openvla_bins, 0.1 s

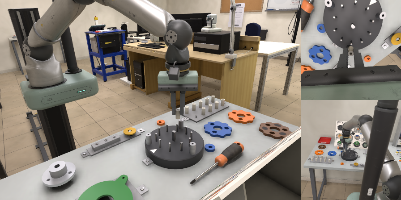R 85 32 622, 6 91 41, -99 0 15, 13. Base. Camera 389, -6 -91 -40

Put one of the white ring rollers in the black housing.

128 131 129 128 128 128 0 128 128 128
